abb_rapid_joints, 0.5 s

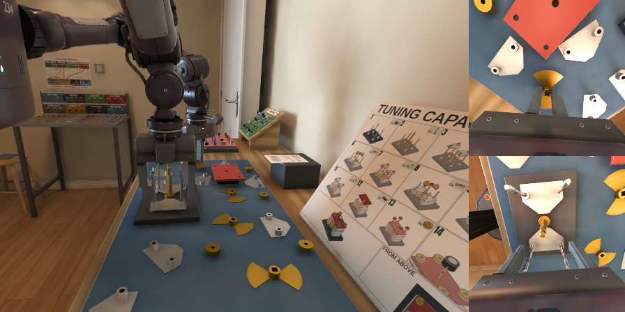R joints 109 20 -117 113 -65 9 97, 398 -52 917, 0 0 -100, 99 -11 0, 82. L joints 106 42 -124 97 -66 9 85, 502 235 891, 0 0 -100, -85 -52 0, 17. Torso joints 732. Base. Camera 380 -562 1148, 29 91 -29, 96 -29 4
T_ROB_R: MoveAbsJ [109.1,19.9,-116.7,113.0,-65.0,8.7,97.1], vmax, fine, tool0;
T_ROB_R: g_MoveTo 82.1;
T_ROB_L: MoveAbsJ [106.2,41.7,-123.6,96.6,-65.9,9.0,84.8], vmax, fine, tool0;
T_ROB_L: g_MoveTo 16.6;
Set_torso [731.8];
Set_base [0.0,0.0,0.0];

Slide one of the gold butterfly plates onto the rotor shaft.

T_ROB_R: MoveAbsJ [117.7,25.9,-112.9,118.6,-69.3,16.6,90.4], vmax, fine, tool0;
T_ROB_R: g_MoveTo 85.1;
T_ROB_L: MoveAbsJ [117.6,34.6,-118.1,106.5,-72.1,18.3,103.3], vmax, fine, tool0;
T_ROB_L: g_MoveTo 12.7;
Set_torso [730.8];
Set_base [0.1,-0.1,0.0];
